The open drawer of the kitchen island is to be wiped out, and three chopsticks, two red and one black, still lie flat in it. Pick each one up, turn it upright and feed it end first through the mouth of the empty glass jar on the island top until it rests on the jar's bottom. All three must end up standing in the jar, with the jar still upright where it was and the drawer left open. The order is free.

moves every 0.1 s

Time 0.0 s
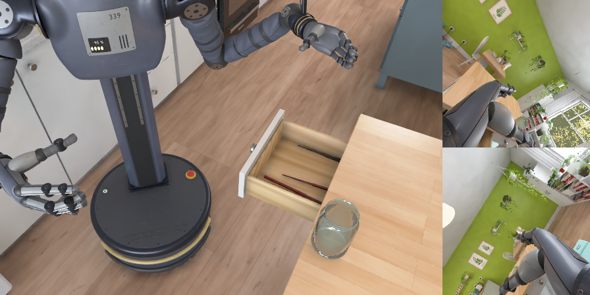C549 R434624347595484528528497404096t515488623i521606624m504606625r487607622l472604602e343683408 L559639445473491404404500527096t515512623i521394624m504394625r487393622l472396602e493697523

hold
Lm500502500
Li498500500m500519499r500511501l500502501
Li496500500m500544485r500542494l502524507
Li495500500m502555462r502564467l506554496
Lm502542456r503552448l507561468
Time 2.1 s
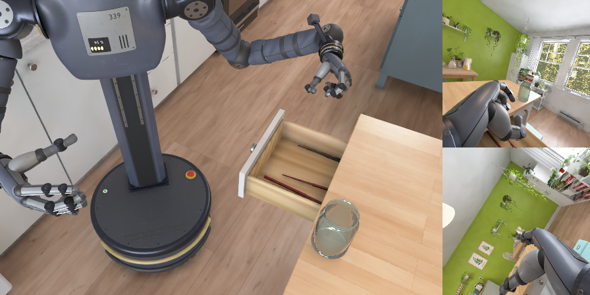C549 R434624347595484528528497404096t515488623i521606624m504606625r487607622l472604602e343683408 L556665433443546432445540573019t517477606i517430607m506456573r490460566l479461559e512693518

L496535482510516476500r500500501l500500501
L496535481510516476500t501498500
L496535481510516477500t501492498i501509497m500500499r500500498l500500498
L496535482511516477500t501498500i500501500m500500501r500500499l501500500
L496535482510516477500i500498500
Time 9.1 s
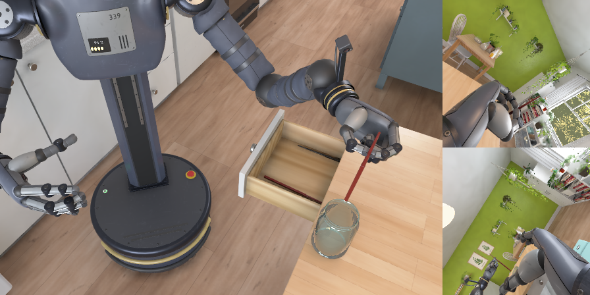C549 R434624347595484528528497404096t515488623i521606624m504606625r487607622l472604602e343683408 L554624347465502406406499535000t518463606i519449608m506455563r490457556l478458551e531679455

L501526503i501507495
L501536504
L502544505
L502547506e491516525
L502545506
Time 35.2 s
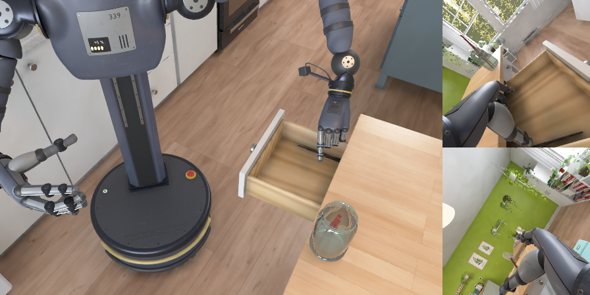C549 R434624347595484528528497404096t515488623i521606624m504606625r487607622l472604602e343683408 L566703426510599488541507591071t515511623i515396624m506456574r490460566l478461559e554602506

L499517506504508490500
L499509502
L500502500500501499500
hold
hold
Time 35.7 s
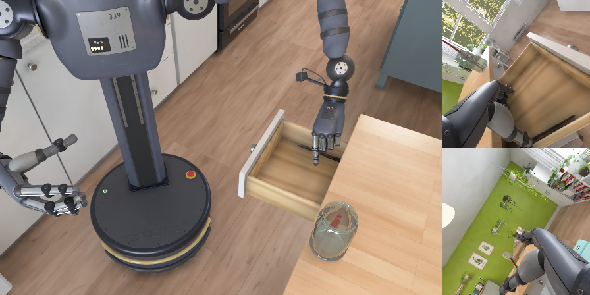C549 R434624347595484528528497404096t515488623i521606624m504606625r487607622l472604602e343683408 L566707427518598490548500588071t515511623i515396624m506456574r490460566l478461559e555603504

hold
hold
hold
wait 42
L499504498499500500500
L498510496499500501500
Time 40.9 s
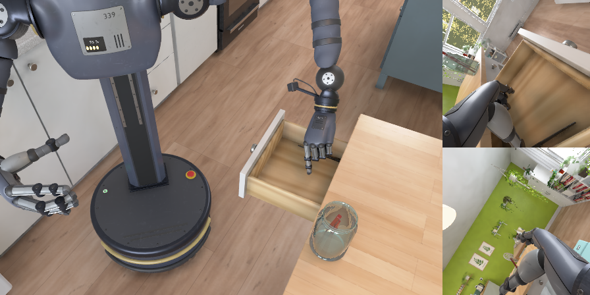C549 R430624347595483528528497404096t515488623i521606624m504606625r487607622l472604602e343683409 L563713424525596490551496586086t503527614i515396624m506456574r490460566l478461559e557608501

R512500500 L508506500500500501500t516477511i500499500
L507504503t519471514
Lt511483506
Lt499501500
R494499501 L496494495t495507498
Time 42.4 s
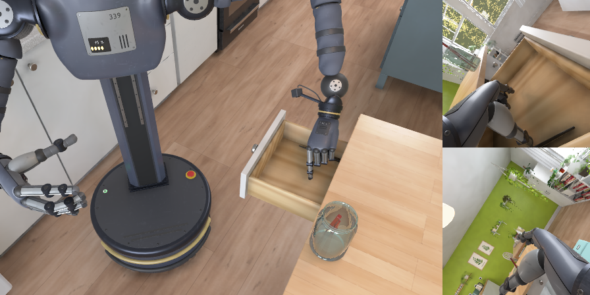C549 R434624347595484528528497404096t515488623i521606624m504606625r487607622l472604602e343683408 L564719424516598486548504587071t515511623i515395624m506456574r490460566l478461559e558616504

L500505501
L501505501
L501505502
L501506503
L501505502
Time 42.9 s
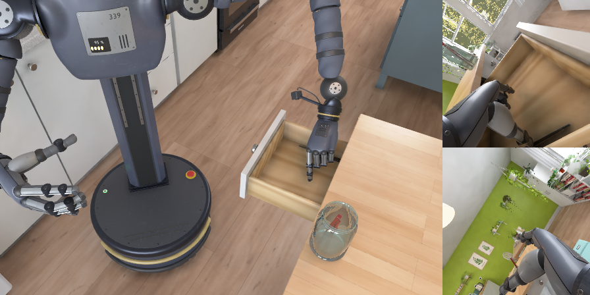C549 R434624347595484528528497404096t515488623i521606624m504606625r487607622l472604602e343683408 L564722424516598486548504587071t515511623i515395624m506456574r490460566l478461559e558618503

L500504500
L500503500
L500502500
L500501500
hold
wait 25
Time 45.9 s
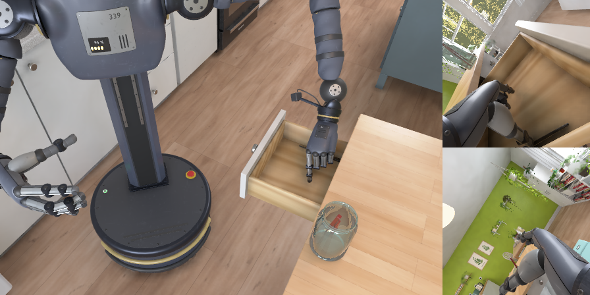C549 R434624347595484528528497404096t515488623i521606624m504606625r487607622l472604602e343683408 L564724425516598486548504587071t515511623i515395624m506456574r490460566l478461559e558619503

L501499502502500499500
L503499504
L503500504
L502501503501500500500
L501502503
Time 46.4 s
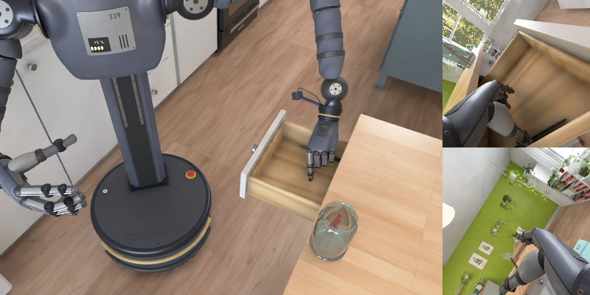C549 R434624347595484528528497404096t515488623i521606624m504606625r487607622l472604602e343683408 L565724426517598489548502587071t515511623i515395624m506456574r490460566l478461559e558619503

L500502501
L499502499
L499502498
L497501495
L495500491
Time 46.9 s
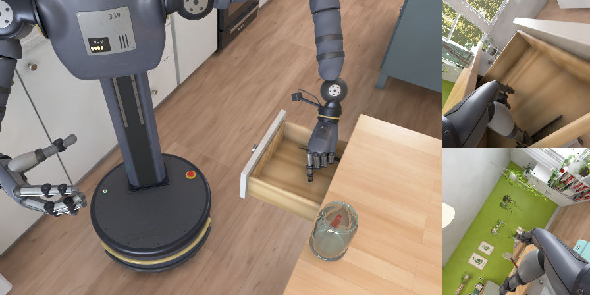C549 R434624347595484528528497404096t515488623i521606624m504606625r487607622l472604602e343683408 L565724426517598489548501588071t515512623i515395624m506456574r490460566l478461559e558620503

L493501488
L492501486
L492501485t500498501
L492501485
L492500486
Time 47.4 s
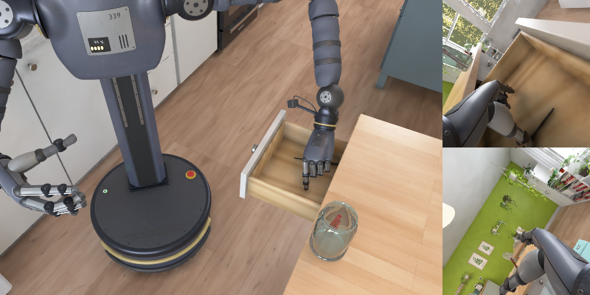C549 R434624347595484528528497404096t515488623i521606624m504606625r487607622l472604602e343683408 L561725418518598489548501587073t515513623i515395624m506456574r490460566l478461559e558625502

L494500488
L496499493t501497501
L498498496
L499493499
L500489500
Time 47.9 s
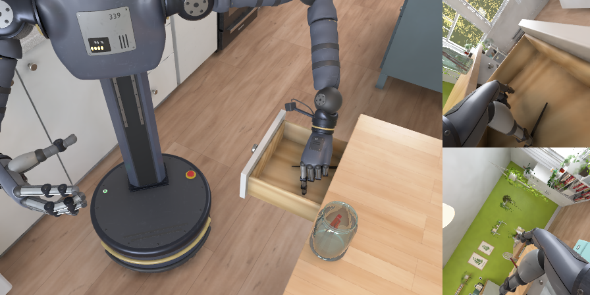C549 R434624347595484528528497404096t515488623i521606624m504606625r487607622l472604602e343683408 L559723415517598489548501587069t515510624i515395624m506456574r490460566l478461559e558627502

L500492501t500501500
hold
L500500500
hold
hold
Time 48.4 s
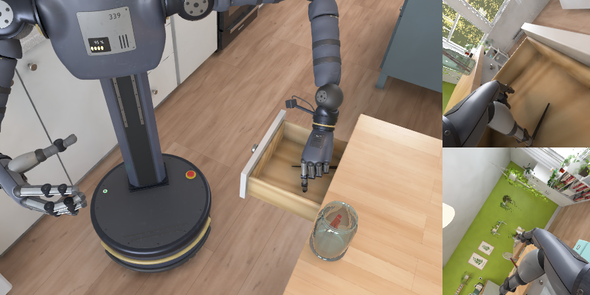C549 R434624347595484528528497404096t515488623i521606624m504606625r487607622l472604602e343683408 L559721415517598489548501587070t515511624i515395624m506456574r490460566l478461559e558625501

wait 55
Lt500498501i500503501
L500499501500498501500t500490501i500513501
L501498503500496501500t500488501i500515500
L501498505500495502500t500489499i500513496
L502497506500493504500t499491495i500512486
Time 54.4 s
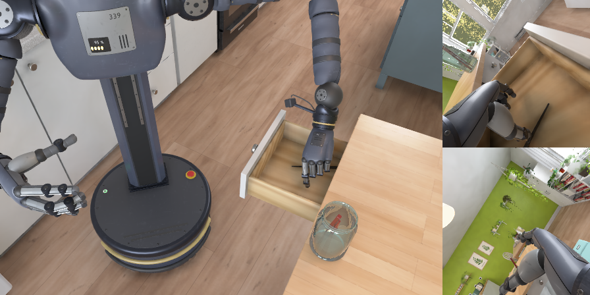C549 R434624347595484528528497404096t515488623i521606624m504606625r487607622l472604602e343683408 L559721416517598490545502589052t516500625i515410625m506456574r490460566l478461559e558622501

L503497507500492504500t499490489i501511484
L503497508500492504500t500489483i501510487
L502498508500491504500t501490486i501509494
L502499508500491504500t501489492i501510499
L502500508500492504500t501490497i501505500
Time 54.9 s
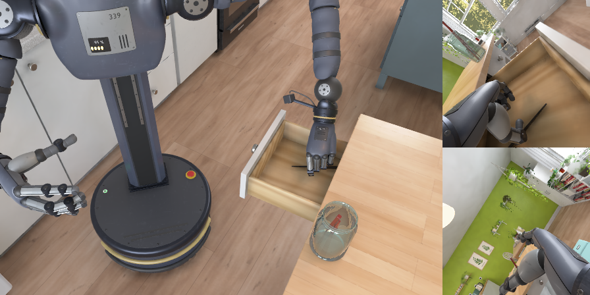C549 R434624347595484528528497404096t515488623i521606624m504606625r487607622l472604602e343683408 L560720420510599492530505595027t516484608i516427607m506456574r490460566l478461559e558617502

L502501508499491505500t501489499i500505500
L502502508500491505500t500498500i500501499
L503503508500492504500t500502500i501503499m500500498r500499498l501500499
L502504508500492504500t500501500i500503500m499500500r500499500l501500501
L502504506500492504500t501497500r500500501
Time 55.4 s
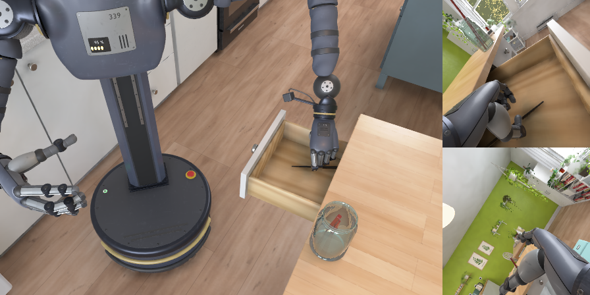C549 R434624347595484528528497404096t515488623i521606624m504606625r487607622l472604602e343683408 L562721424502600492512507599016t517476606i518434607m506456573r490459565l479461559e557617505

L501504506500494503500i500501501m500500501l500500501
L501504504500496502500t500499500i500501500
L500506502t500498499i501504499m500500499r500500498l500500499
L500509501t500500499i500501500m500500501r500500499l500501500
L500510500t500497499i500503499m500500499r500500499l500500499
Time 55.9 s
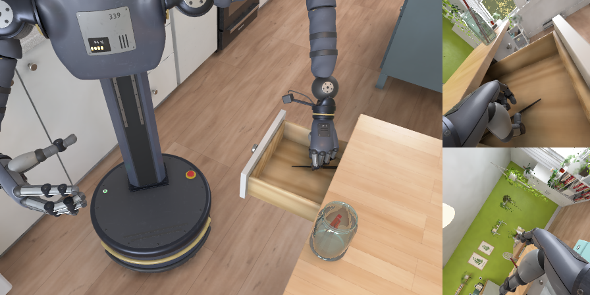C549 R434624347595484528528497404096t515488623i521606624m504606625r487607622l472604602e343683408 L562724426499600493505508600011t517472606i518436607m506457573r490460566l479461559e557619506

L500511500t500499501i499498501m500500501r500500501l500500501
L500510500
L500509500
L500507500
L500505500
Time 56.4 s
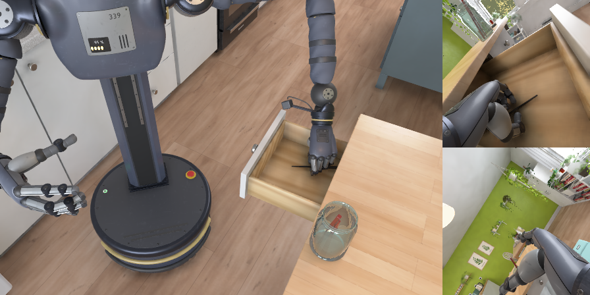C549 R434624347595484528528497404096t515488623i521606624m504606625r487607622l472604602e343683408 L562729426499600492506508600010t517471607i517435608m506457574r490460566l478461560e558624505

hold
hold
hold
Lt501496501i501505500
Li501506500
hold
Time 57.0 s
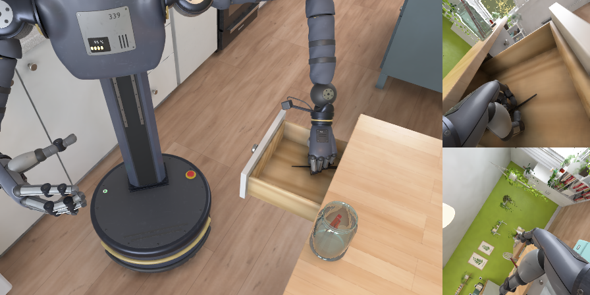C549 R433624347595484528528497404096t515488623i521606624m504606625r487607622l472604602e343683408 L562730427500600493506507600006t518468606i518438609m506457574r490460566l478461560e558624505

Lt500498500i501506499
Li501506499
Lt500498500
R500500500 Lt500497501i500505500
Lt500497501i500504500
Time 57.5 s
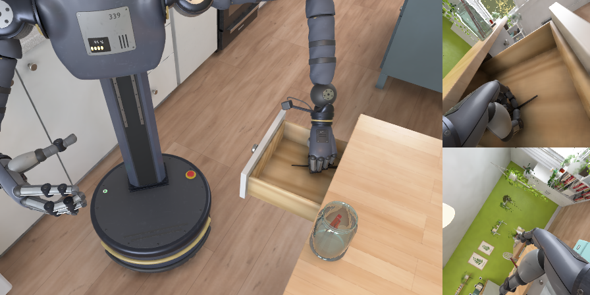C549 R433624347595484528528497404096t515488623i521606624m504606625r487607622l472604602e343683408 L562730426500600493506507600000t518464606i519447608m506457574r490460566l478461560e558624505

Lt500497501
Lt500501500i500501500
Lt500499499i500502499m500500499r500500499l501500499
Lt501498498i501503498m500500497r500500497l501500497
hold
Lt501497499i501504498m500500497r500500497l500500497
Lt500497499m500500497r500500497l500500498
Lm500500497l500499498
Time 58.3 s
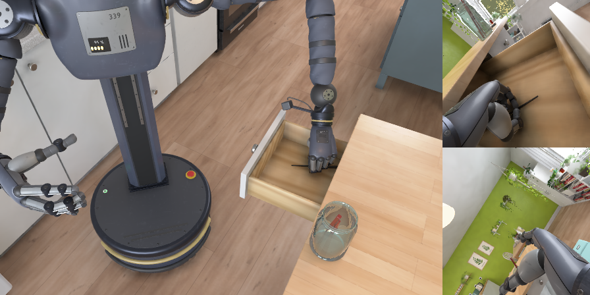C549 R433624347595484528528497404096t515488623i521606624m504606625r487607622l472604602e343683408 L562730426499600493506508600000t518463605i520449607m506457570r490460562l479461556e558624505

Lr500499498
hold
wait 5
Re500500501 Le501498497
hold
Lt500496499i500504498m500499499r500499499l500500499
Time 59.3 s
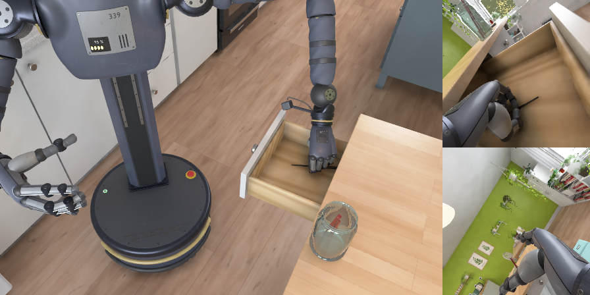C549 R434624347595484528528497404096t515488623i521606624m504606625r487607622l472604602e343683408 L562730426499600493506507600000t518463605i520449608m506457568r490459561l479460555e558623504

Le500497496
Lt501495498i501505497m500499498r500499498l500499498e501497496
Li501506497m500500497r500499498e501497496
Le501498496
Lt501494498m500500497r500499498l500499498e501498496
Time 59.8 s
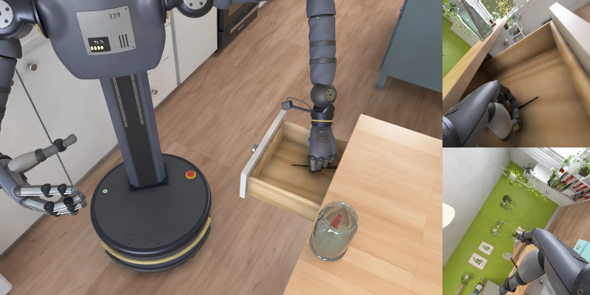C549 R433624347595484528528497404096t515488623i521606624m504606625r487607622l472604602e343683408 L562730426499600493506507600000t517463606i519449608m506456565r490458558l478459553e558623504

Le501498496
Re500500500 L500499500e502492491
L500496500e502489490
L501492500500499502500
L501488499500499506500
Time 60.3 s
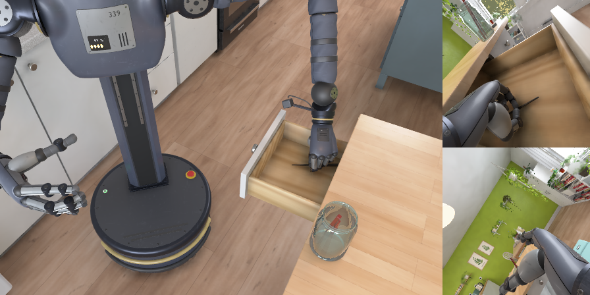C549 R434624347595484528528497404096t515488623i521606624m504606625r487607622l472604602e343682409 L562728426498600493505507600000t517463606i519449608m506456563r490457557l478458551e558619502

L492482499500500512500
L481475500500500517500
L476469498500498520500
L477465494501497521500e496475488
L479462489500496522500e495476488
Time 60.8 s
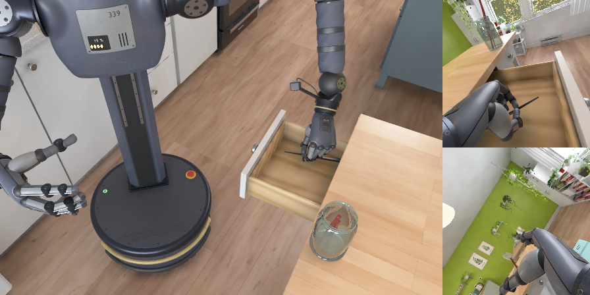C549 R433624347595484528528497404096t515488623i521606624m504606625r487607622l472604602e343682409 L552713425468595493500508600000t517463606i519449608m506456563r490457557l478458551e557606495

L482459486500495522500e495478487
L485456482499494522500e494477489
L487454478498493522500
L490453475498492521500
L492452472497491520500
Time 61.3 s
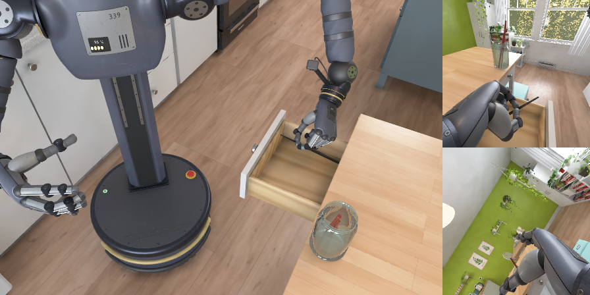C549 R434624347595484528528497404096t515488623i521606624m504606625r487607622l472604602e343683408 L543691416437577486487507599000t517463606i519449608m506456563r490457557l478458551e554594490

L496451469496489519500
L499450467496488518500
L502450464495487518500i501506495m500499499r499500499
L504451462495486517500
L507453461494485515500
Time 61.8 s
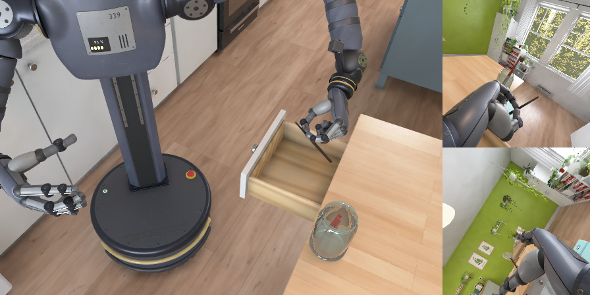C549 R434624347595484528528497404096t515488623i521606624m504606625r487607622l472604602e343683408 L542660394419547463461504592000t518463606i519448608m506455562r490457556l478458551e552589490

L508454460493484514500
L509456460493483513500e503506504
L510458461493482512500e505512504
L510465465493483510500
L508473470494485507500
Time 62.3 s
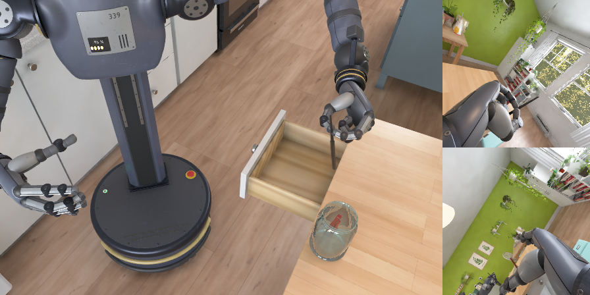C549 R433625347595484528528497404096t515488623i521606624m504606625r487607622l472604602e343683408 L547636372427521435434503575000t518463606i519448608m506455562r489457556l478458551e554594492

L508478474495486506500e512538504
L507483480496488504500e509532499
L504489485497491503500e504514495
L503492488497493503500e498489487
L504492488497493502500e493471481
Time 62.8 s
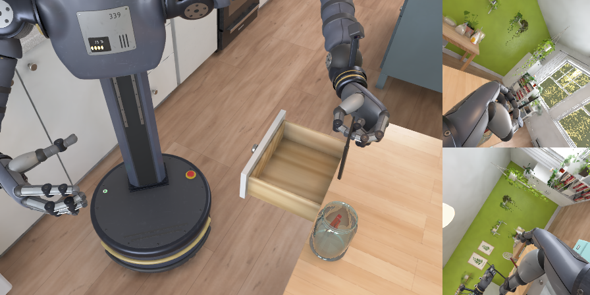C549 R434624347595484528528497404096t515488623i521606624m504606625r487607622l472604602e343683409 L550627361439510421421501561000t518463606i519448608m506455562r489457556l478458551e557604490

L504492488497492502500e491470479
L504492487497491503500e489471477
L505491481496487503500
L506490475495484503500
L505494476496486503500
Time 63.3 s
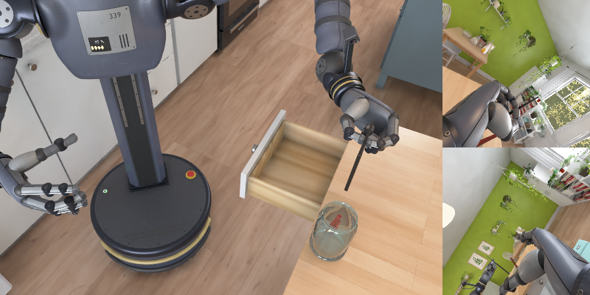C549 R434624347595484528528497404096t515488623i521606624m504606625r487607622l472604602e343683408 L553621351457502410410501543000t518463606i519448608m506455562r489457556l478458551e549586474

L504498482497490502500
L503499491498495501500
hold
hold
hold
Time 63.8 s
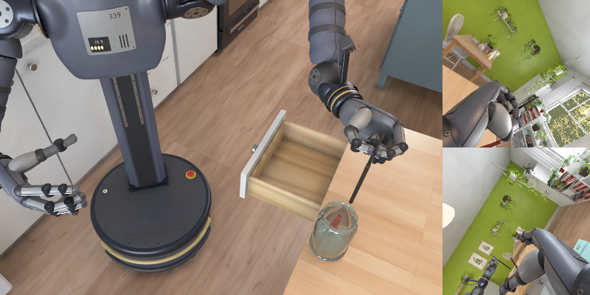C549 R434624347595484528528497404096t515488623i521606624m504606625r487607622l472604602e343683408 L555621346465498406406501535000t518463606i519448608m506455562r489457556l478458551e546584466

hold
L499501500
L499506500499500500500
L499513500
L500524500499500501500
